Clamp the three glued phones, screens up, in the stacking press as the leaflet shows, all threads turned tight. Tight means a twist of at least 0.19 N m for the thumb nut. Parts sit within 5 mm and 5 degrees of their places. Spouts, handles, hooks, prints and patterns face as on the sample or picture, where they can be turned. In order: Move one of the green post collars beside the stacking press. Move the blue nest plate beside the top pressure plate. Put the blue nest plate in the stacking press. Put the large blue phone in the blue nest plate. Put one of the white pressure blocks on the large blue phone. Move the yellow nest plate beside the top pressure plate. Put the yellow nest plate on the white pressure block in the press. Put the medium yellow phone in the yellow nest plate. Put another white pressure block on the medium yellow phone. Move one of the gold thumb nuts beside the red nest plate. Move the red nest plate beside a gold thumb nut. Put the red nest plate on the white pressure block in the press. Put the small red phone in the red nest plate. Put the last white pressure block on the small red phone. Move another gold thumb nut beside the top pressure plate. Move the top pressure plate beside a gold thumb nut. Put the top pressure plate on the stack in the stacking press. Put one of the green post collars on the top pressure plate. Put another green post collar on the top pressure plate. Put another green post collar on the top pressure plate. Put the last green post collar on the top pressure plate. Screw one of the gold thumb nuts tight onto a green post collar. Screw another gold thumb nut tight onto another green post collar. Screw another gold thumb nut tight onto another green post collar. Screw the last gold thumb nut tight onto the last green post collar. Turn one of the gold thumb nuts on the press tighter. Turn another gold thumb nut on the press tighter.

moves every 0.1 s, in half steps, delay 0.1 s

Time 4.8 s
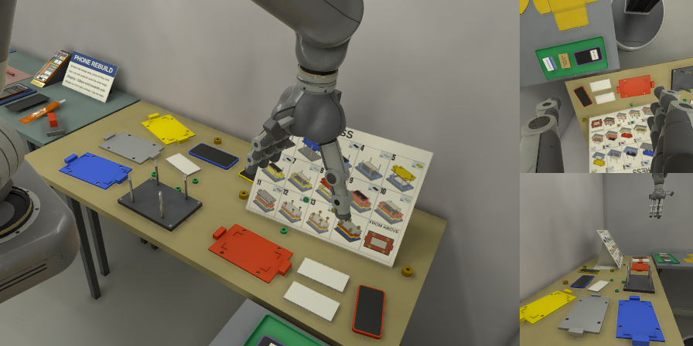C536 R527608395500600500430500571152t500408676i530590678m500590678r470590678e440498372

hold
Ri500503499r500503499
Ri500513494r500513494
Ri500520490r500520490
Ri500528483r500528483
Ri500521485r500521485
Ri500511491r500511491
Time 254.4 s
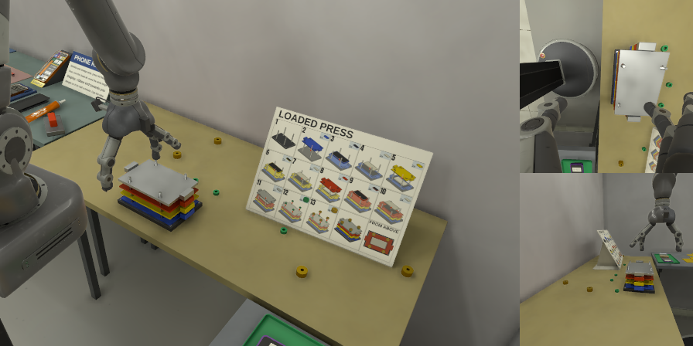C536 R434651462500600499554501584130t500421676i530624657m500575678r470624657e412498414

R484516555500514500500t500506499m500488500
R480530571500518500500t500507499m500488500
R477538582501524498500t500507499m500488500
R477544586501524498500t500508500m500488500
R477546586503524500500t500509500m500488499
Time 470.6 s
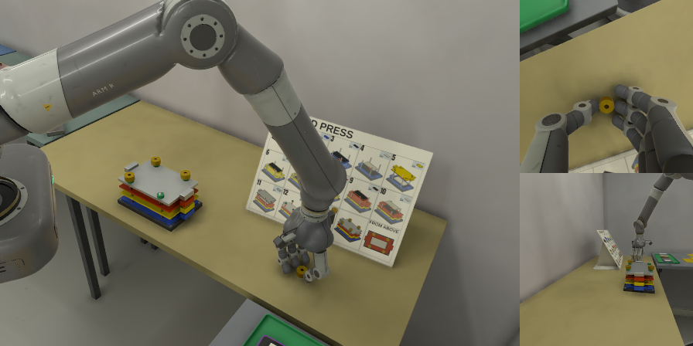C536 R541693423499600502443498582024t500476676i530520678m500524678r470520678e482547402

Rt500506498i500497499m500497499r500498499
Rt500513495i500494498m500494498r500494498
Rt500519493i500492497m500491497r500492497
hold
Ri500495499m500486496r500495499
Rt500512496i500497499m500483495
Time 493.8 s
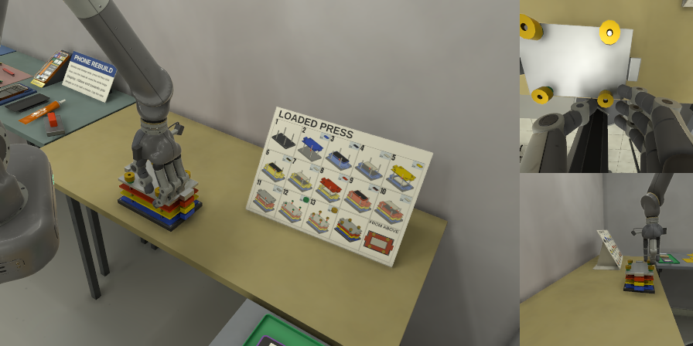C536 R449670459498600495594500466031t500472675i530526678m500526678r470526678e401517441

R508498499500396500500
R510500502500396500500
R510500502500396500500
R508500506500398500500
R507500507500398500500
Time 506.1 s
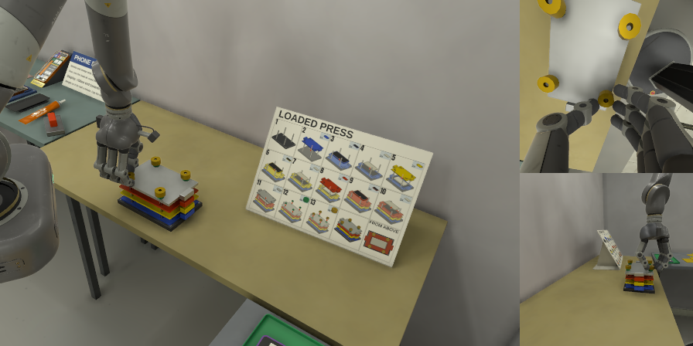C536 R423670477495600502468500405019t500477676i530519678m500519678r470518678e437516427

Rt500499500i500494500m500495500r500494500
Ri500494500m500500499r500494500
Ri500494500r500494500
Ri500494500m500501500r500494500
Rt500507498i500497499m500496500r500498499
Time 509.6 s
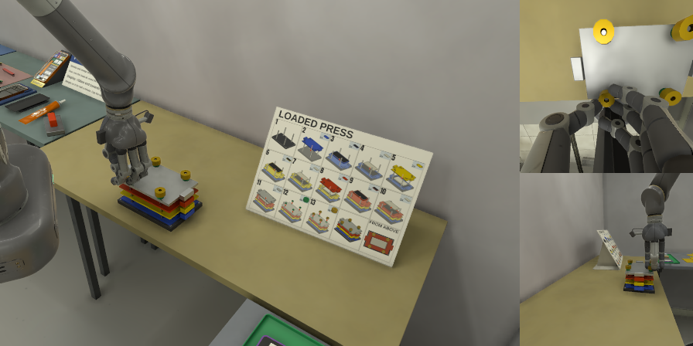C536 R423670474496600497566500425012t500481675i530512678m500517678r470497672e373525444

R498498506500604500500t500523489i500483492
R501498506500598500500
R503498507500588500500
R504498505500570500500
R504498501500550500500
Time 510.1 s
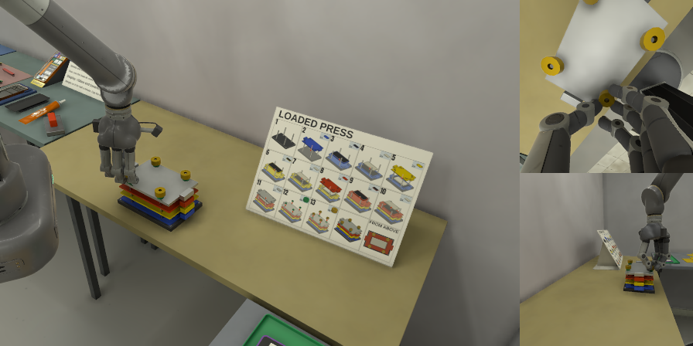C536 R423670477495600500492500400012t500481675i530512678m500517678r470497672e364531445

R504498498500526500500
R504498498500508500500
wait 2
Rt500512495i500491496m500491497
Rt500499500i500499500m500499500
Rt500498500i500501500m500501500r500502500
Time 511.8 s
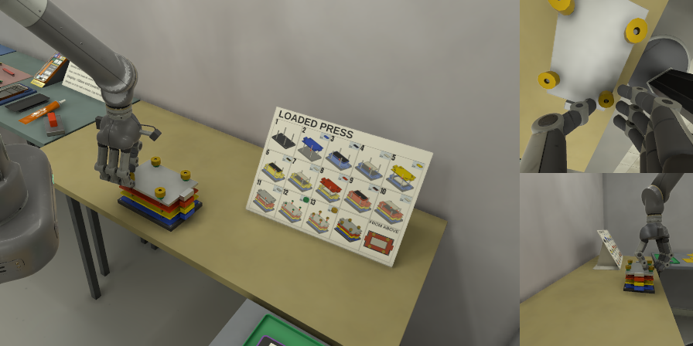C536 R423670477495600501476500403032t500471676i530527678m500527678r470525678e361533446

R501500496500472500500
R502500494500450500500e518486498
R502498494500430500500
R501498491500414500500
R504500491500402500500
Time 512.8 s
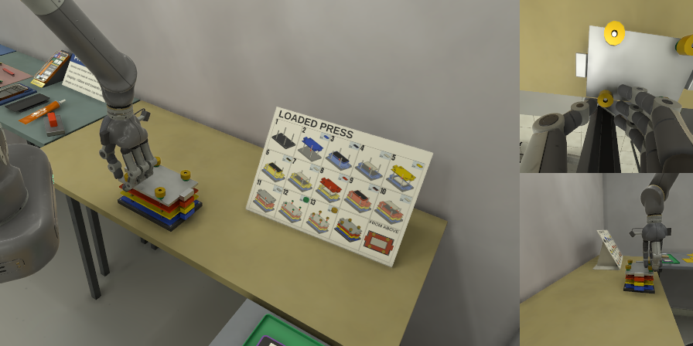C536 R425670473498600495596500472032t500471676i530527678m500527678r470526678e380521443

R512500501500396500500
R512500501500396500500
R509498504500398500500
R507498505500398500500
R505500506500396500500e536490491
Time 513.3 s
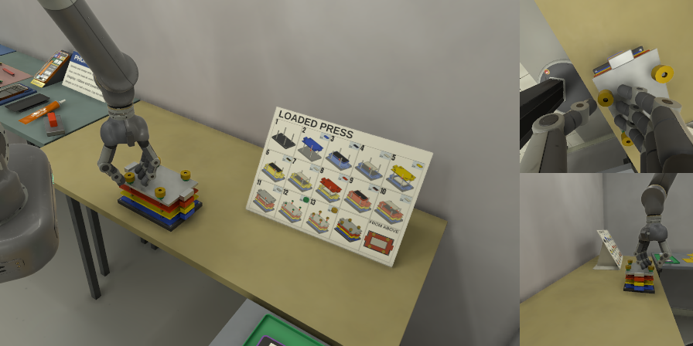C536 R428670474503600496575500566032t500471676i530527678m500527678r470526678e393516439

R504500508500396500500
R503500509500396500500
R503500509500396500500
R500500510500396500500
R498500510500396500500
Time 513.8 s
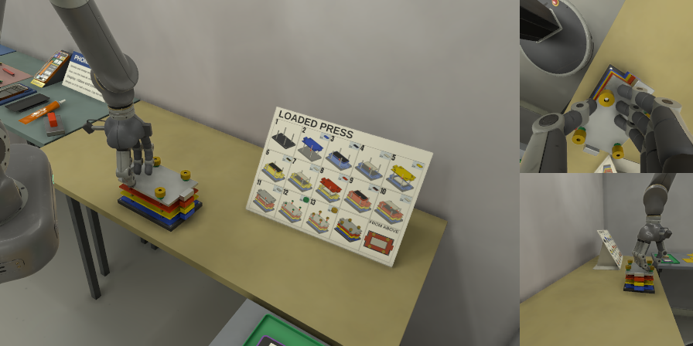C536 R429670477505600501485500599032t500471676i530527678m500527678r470526678e404513436

R494500508500398500500
R495498507500398500500
R494498505500396500500
R491500506500396500500e540500489
R491500503500396500500e538502490
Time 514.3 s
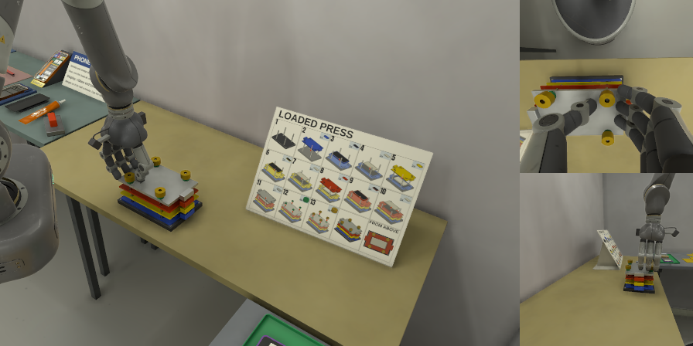C536 R427670479502600505409500541032t500471676i530527678m500527678r470526678e416512433

R490500500500396500500
R490500498500396500500
R491500496499396502500
R491500496499396502500
R492500494500402500500t500504500i500495500m500495500r500495500
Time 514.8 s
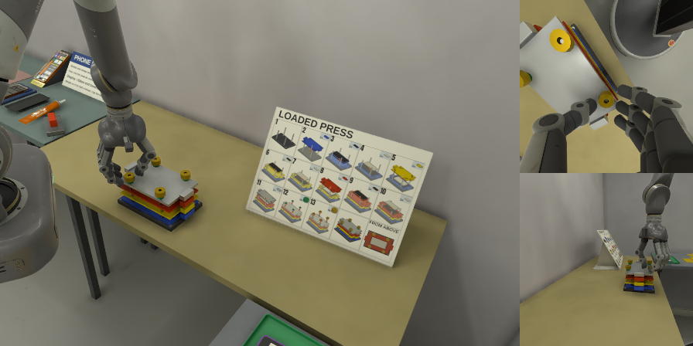C536 R424670479497600504416500445032t500471676i530527678m500527678r470526678e429514429

R493500493500408500500e534508490
R496500492500422500500t500504500m500495500r500495500e528508491
R499500494500442500500t500504500i500495500m500495500r500495500e525508493
R499500494499464502500t500504500m500495500r500495500
Rt500504500i500495500m500495500r500495500
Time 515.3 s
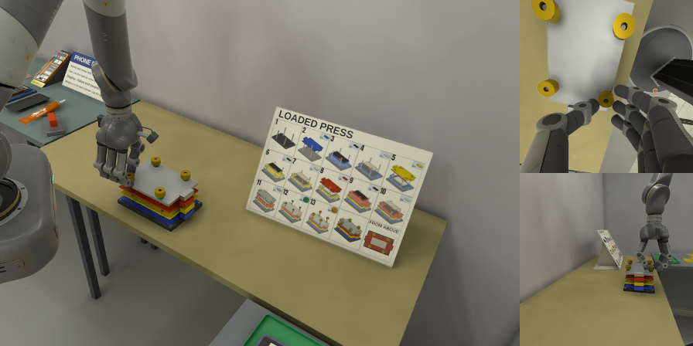C536 R423670477496600501466500406020t500476676i530520678m500519678r470519678e437516427

R498500499500498500500t500499500i500495500m500499500r500495500
R500502500500500500500i500495500r500495500
Ri500495500m500501500r500495500
R500500500i500495500r500495500
Ri500495500r500494500
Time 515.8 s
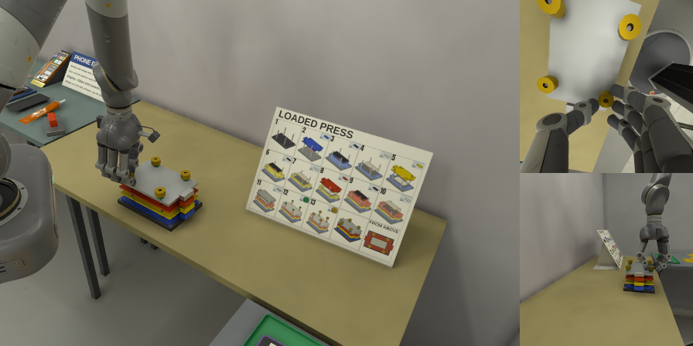C536 R423670477495600501468500405021t500475676i530513678m500519678r470512678e437516427

Ri500495500r500495500
R502500501500510500500t500505499i500498499m500497499r500498499
R500500503500526500500t500513496i500495497m500493498r500496497
R501500506500548500500t500515495i500494497m500491497r500495497
R504500505500570500500t500516493i500492496m500491496r500495497
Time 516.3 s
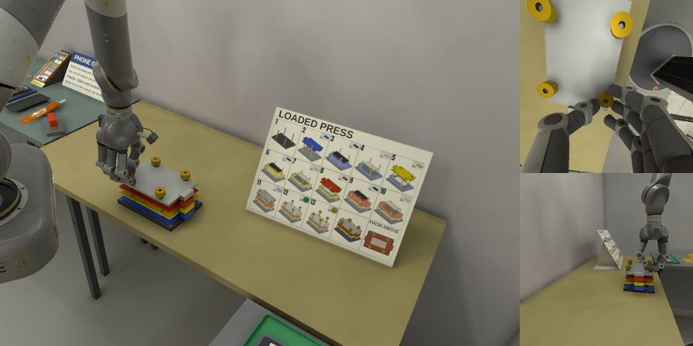C536 R423670478496600502449499414015t500479675i530510677m500518678r470505676e435515428

R507498505501586498500t500517493i500491496m500489496r500495498e456488511
R507498505501596498500t500518492i500490496m500488496r500496498e449488513
R508498503500602500500t500520491i500489495m500486495r500496498e452490513
R510498502500604500500t500523489i500487494m500485494r500496498
R510498500500604500500t500524488m500484494r500496498
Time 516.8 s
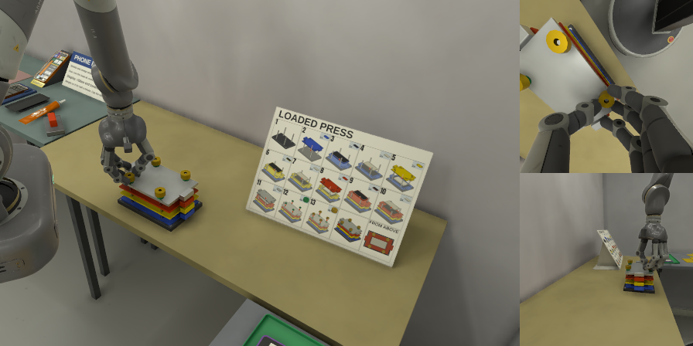C536 R425670479498600504403499477014t500480675i530510677m500518678r470499673e426513431

R511498498501604498500t500523489
R509498497501604498500
R508498496501604498500
R509498494498602499500
R507498493498602499500
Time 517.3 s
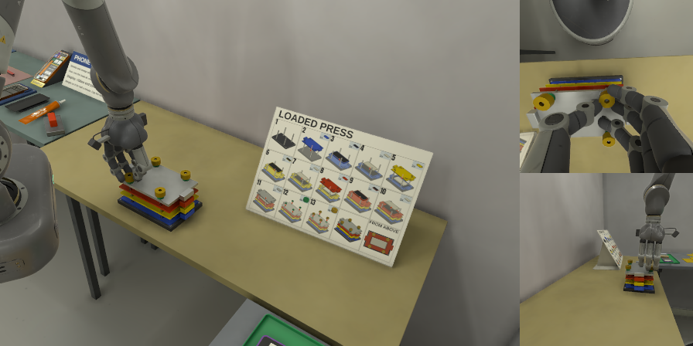C536 R428671478503600503433500575013t500481674i530510677m500518678r470496672e412513435

R506498492501604498500e445502513
R504498491501604498500
R504498491498604499500
R502498490498604499500
R500498490498604499500
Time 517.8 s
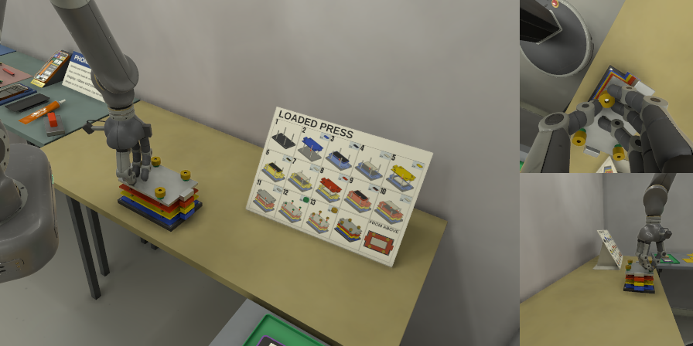C536 R429671476504600499525500597013t500481674i530510677m500518678r470496672e400514438

R499498492498604499500
R499498492500602500500
R496496492500602500500e452514510
R495498494498604499500e446518511
R493498495498604499500e452518510
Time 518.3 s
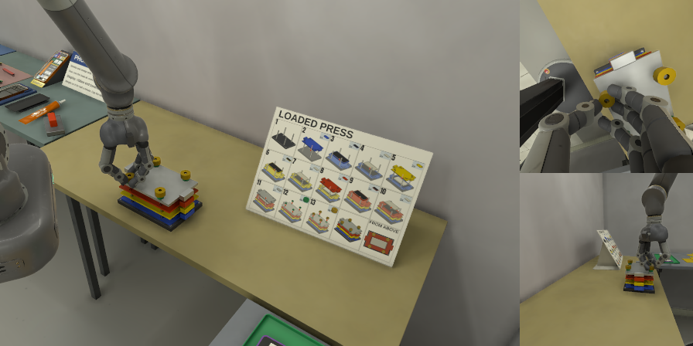C536 R427671474502600495594500533013t500481674i530510677m500518678r470496672e387518441

R495496497500600500500e457518509
R497498498500594500500m500483492
R497498498500580500500i500490496m500481492
R499498494499560502500
R502496494499540502500
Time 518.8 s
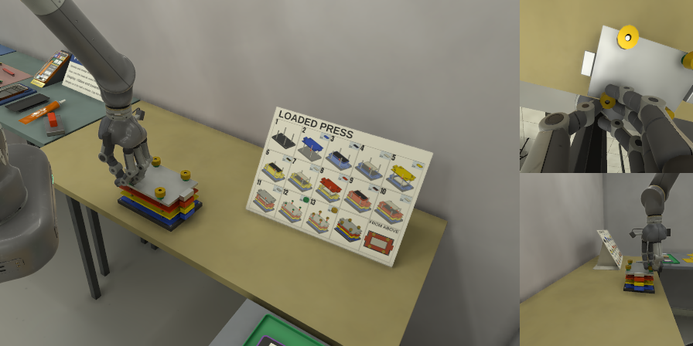C536 R424671474498600496591500458016t500481674i530506676m500520678r470496672e378522443

Ri500494497m500479491
hold
Ri500496498m500477491
hold
R504498491500506500500t500511495i500498499m500488496
R504498491500512500500t500499500i500500499m500499500
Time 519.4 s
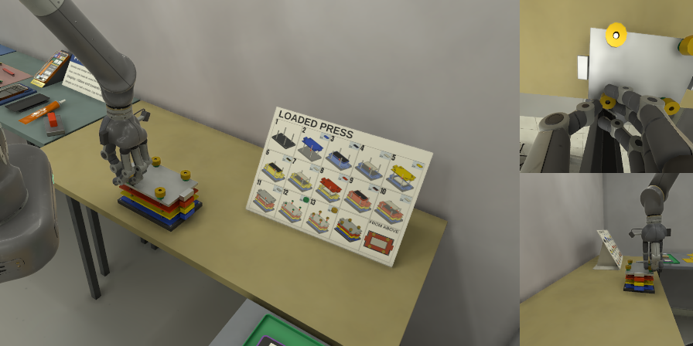C536 R424671475497600496587500451016t500481674i530505676m500521678r470496672e377522443

R504498491498516499500t500499500i500502500m500501500r500502500
R501498491498518499500t500498500i500504500m500503500r500503500
R501498491500518500500t500498500i500506501m500504500r500505501
R501498491499516502500t500492500i500514501m500507500r500515503
R501494491499502502500t500490501i500518502m500505500r500521505
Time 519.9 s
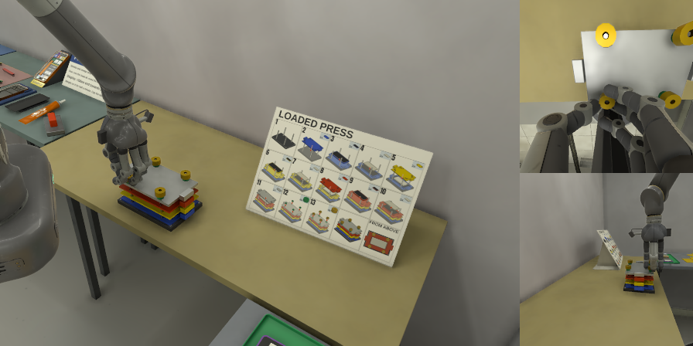C536 R425670475497600497579500439025t500476675i530505675m500525679r470500672e376523444

R501486491500478500500t500489501i500523503m500501500r500521505
R503478495500454500500t500496501r500515503
R505474496498432499500t500502500i500506501
R509476497498416499500t500504500r500505501
R514484498500404500500e534476482
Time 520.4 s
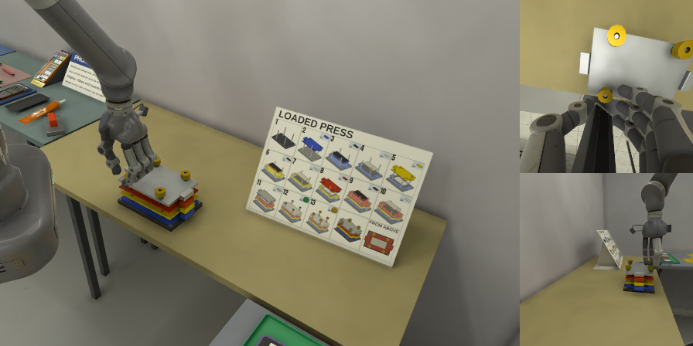C536 R425666473498600496594500465036t500468676i530528678m500527678r470524677e379518440

R517492497499400502500
R521498495497400500500
R525500496500400500500
R529500493500400500500
R530498492500400500500
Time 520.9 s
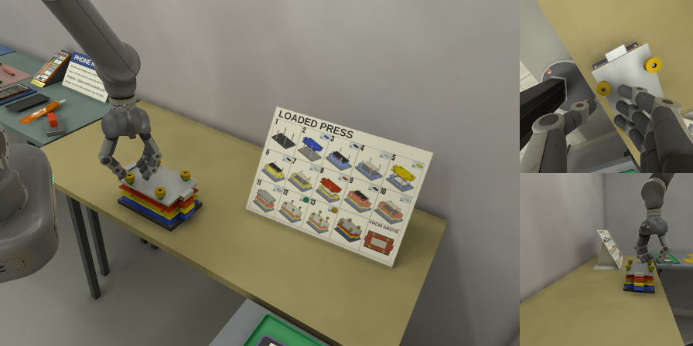C536 R431664472503600496578500563033t500471676i530527678m500527678r470526678e394512435

R530498492500400500500
R530500492500400500500
R531500490500400500500
R531498490500400500500e551492479
R530498489500400500500
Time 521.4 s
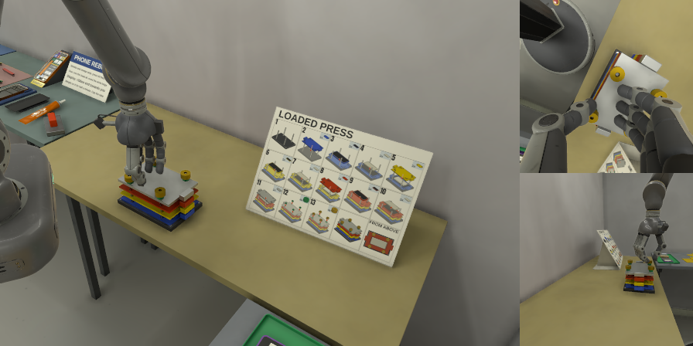C536 R440664470505600500492500600033t500471676i530527678m500527678r470526678e409509429

R524500490500400500500
R522500489500400500500
R521500488500400500500
R516500487500400500500
R512498489500400500500
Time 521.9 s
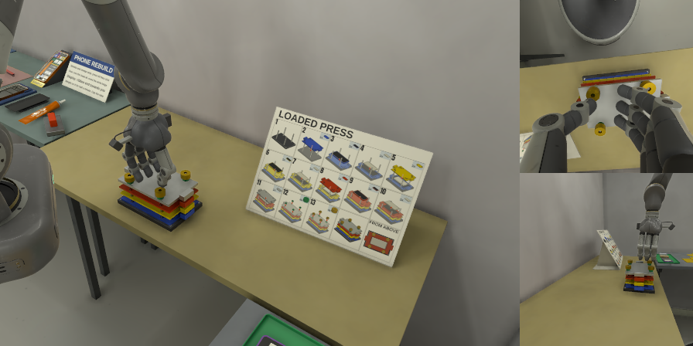C536 R446664467503600504414500551033t500471676i530527678m500527678r470526678e425507421

R508498491500400500500
R504502491500400500500e539504479
R500504490500400500500
R496512492500404500500
R496522495500410500500
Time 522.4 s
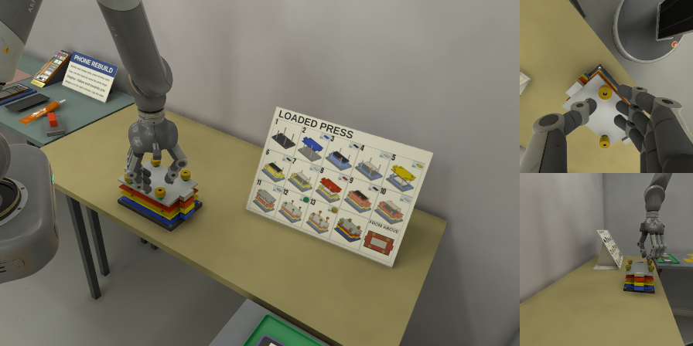C536 R447664465498600505409500458033t500471676i530527678m500527678r470526678e437509415

R496528495500426500500t500505500i500496500m500494499r500495500
R496526495500444500500
R495516497500464500500t500505500i500496500m500494500r500495500e527516499
R498506499t500505500i500496500m500495500r500495500
R501502498500498500500t500505500i500496500m500496500r500495500
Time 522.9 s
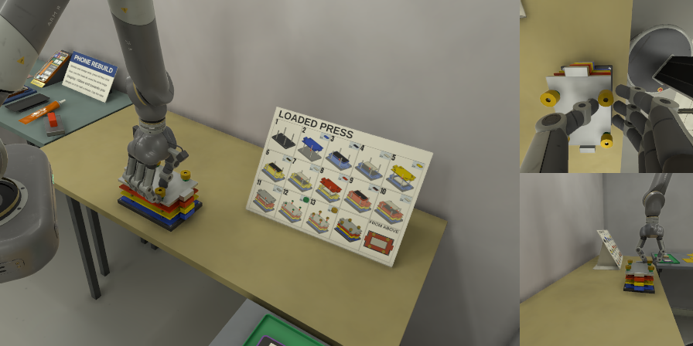C536 R446670464496600503444500417022t500476676i530523678m500521678r470521678e445513416

Rt500500501i500496500m500495500r500495500
Rt500499500i500496500m500495500r500495500
Ri500496500m500500499r500495500
Ri500496501m500501500r500495500
Ri500496501r500495500
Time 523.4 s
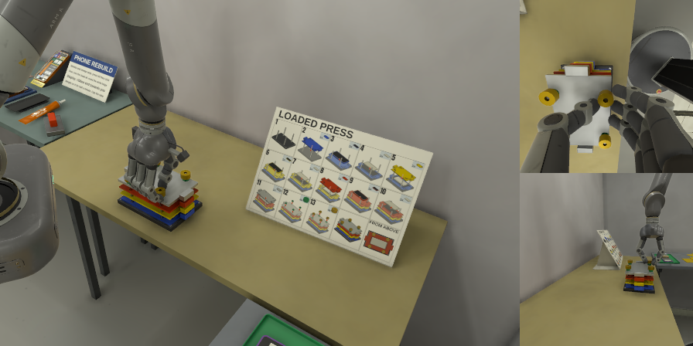C536 R446670463496600503444500417018t500476676i530517678m500518678r470514678e445513416

Ri500495500r500495500
R500500500500510500500i500494500r500495500
R502500501500528500500t500501500i500498500m500499500r500499500
R504500505500550500500t500512496i500494497m500494498r500495497
R505500506500570500500t500522491i500489495m500488496r500491495
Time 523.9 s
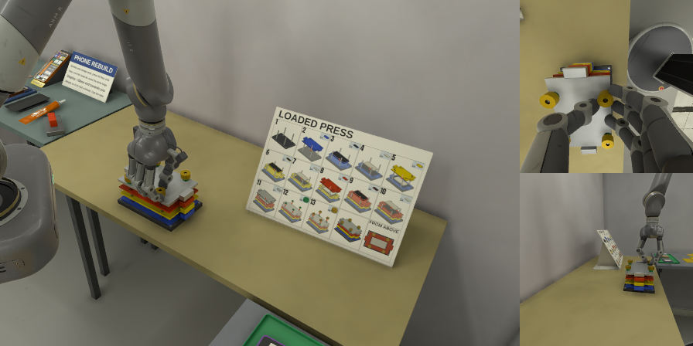C536 R447670464496600503433500426018t500476676i530513679m500518678r470508678e443513417

R507500505500586500500t500529486i500485492m500485493r500487493
R509498501500598500500t500526487m500485494
R510498500500604500500t500526488i500483493r500494498
R509498497500606500500t500525488m500485495
R508498496500606500500i500482493e450494526
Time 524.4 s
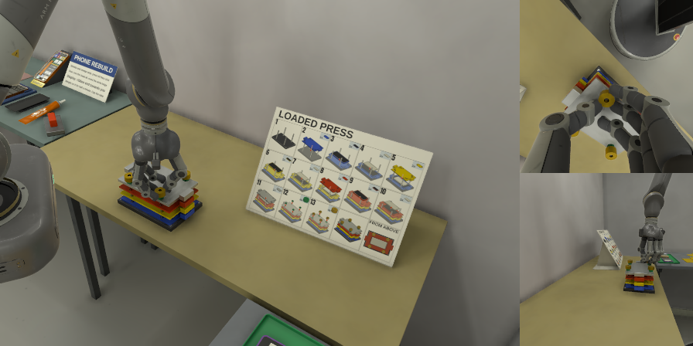C536 R449670465500600505400500495011t500481674i530513678m500516677r470495671e436512421

R507498493500606500500e449496528
R506498492498604499500e453498526
R504498491498604499500
R502498490498606499500
R501498488498606499500
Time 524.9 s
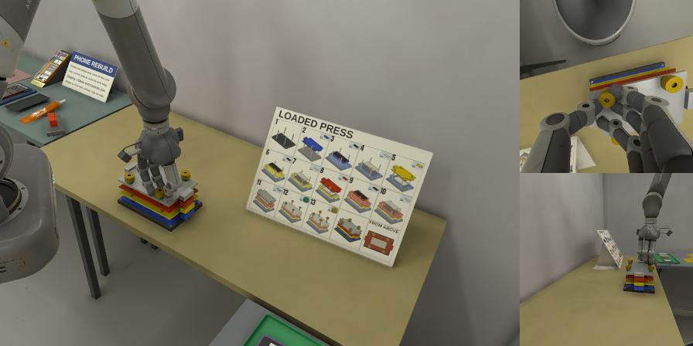C536 R452670464504600503450500587011t500482674i530513678m500516678r470494672e423512429

R498498489498604499500
R497498491500604497500
R495498489498606499500e447508527
R494498491500606500500e450510526
R493498493500606500500
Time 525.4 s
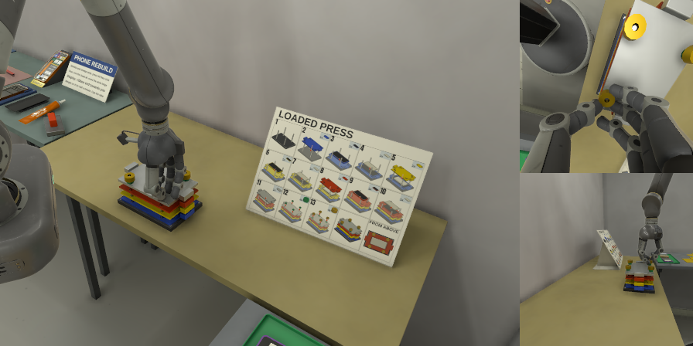C536 R452670460504600498546500589011t500482674i530513678m500516678r470494672e412514436

R492498494498604499500
R491498496498604499500
R490498498500606500500
R490498500500606500500
R492498501499604502500t500524489i500481492m500484493e453524526
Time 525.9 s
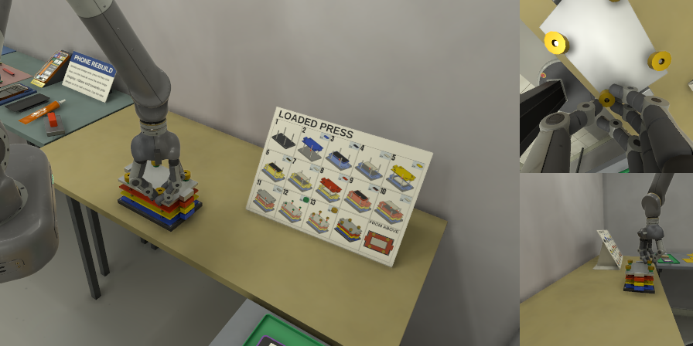C536 R449671459501600495600499509011t500482674i530513678m500516678r470494672e400518442

R492498504499604502500
R492498504500604500500
R494498505500606500500
R495498507502606501500
R497498508502604501500e458530522
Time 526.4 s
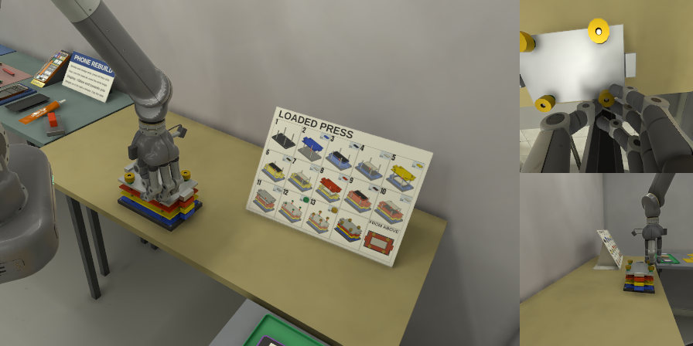C536 R447671460497600496569500427011t500481675i530513678m500516678r470494672e391523447

R499498509500606500500e455534522
R501498508500602500500e460532519
R503498507500594500500
R504498505500578500500
R503498502500560500500
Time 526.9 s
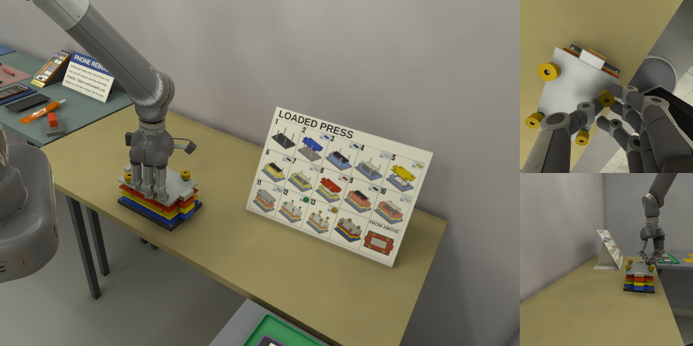C536 R446671463495600501473499404011t500481675i530513678m500516678r470494672e378534453

R504496501503538500500
R504498498503516500500
hold
hold
Rt500512495i500490496m500492497
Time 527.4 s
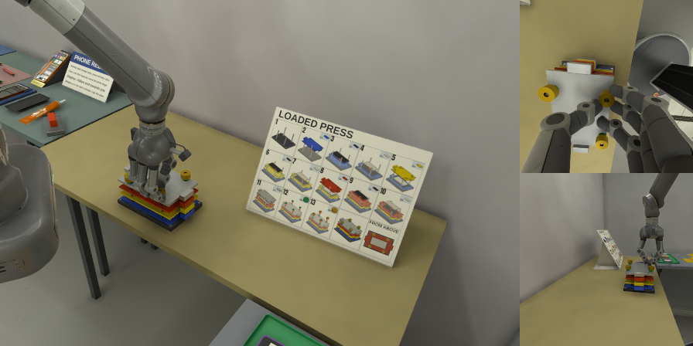C536 R446671464496600503451500413011t500482675i530513678m500516678r470494672e376535453

Rt500499500i500499500m500499500
Rt500499500i500501500m500501500r500502500
R502498497t500498500i500503500m500502500r500503501
Rt500498499i500504499m500503499r500505500
Rt500492500i500511500m500508500r500515503
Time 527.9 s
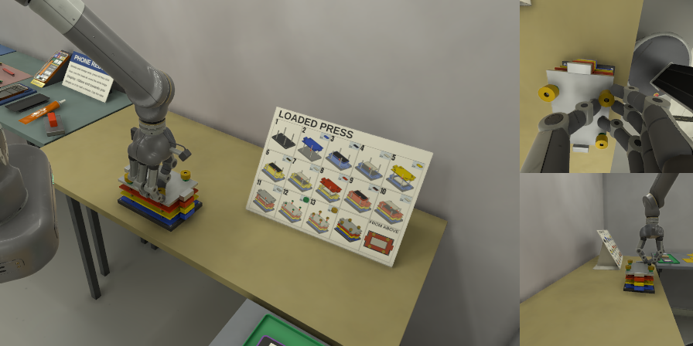C536 R446670464496600503451500413017t500478676i530516679m500519678r470496672e376535453

Rt500488500i500513499m500511500r500524504
Rt500489500i500509499m500508500r500522504
Rt500497500i500503500m500502500r500517503
Rt500502500
Rr500505501
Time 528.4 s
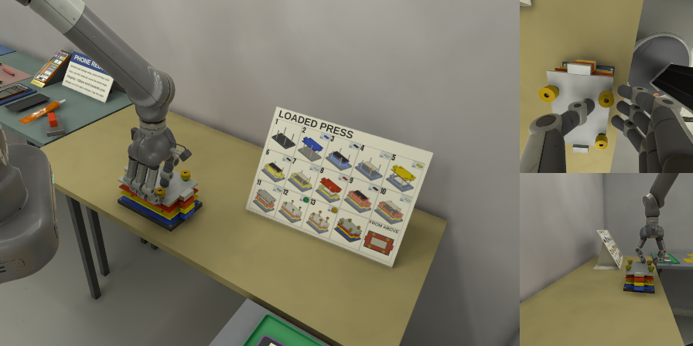C536 R446670463496600503451500413036t500468675i530527678m500528678r470524677e377535453

Rm500499500r500503501
R498500499500490500500
R498500496500474500500
R499500494499454502500
R500500493499434502500
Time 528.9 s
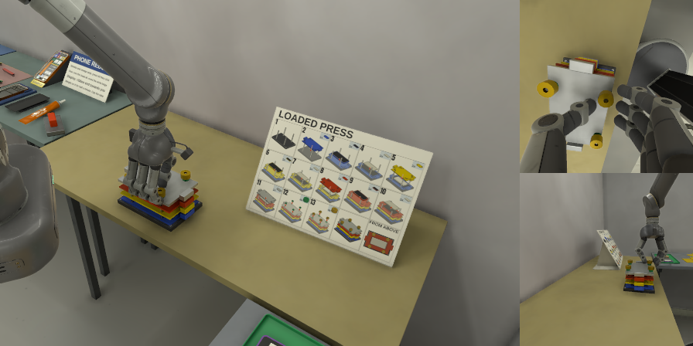C536 R446670463495600502469500405033t500471675i530527678m500527678r470526678e379533452

R500498493500420500500
R501498491500410500500e527474485
R502500490500404500500
R504500491500402500500
R506498492500402500500
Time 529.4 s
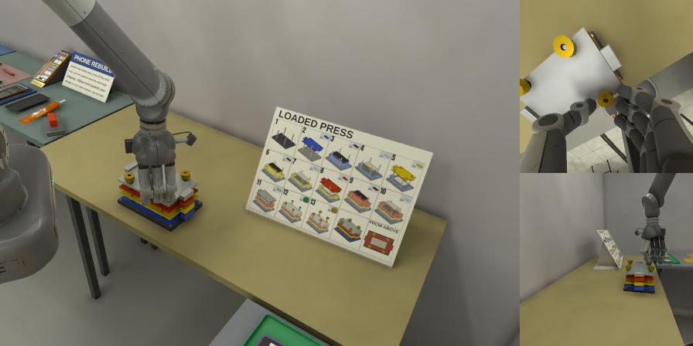C536 R447670460496600497552500415033t500471675i530527678m500527678r470526678e388525448

R507498493500402500500
R508500496500402500500
R509500497500404500500
R510500500500404500500e530484485
R510500500500402500500e530484485
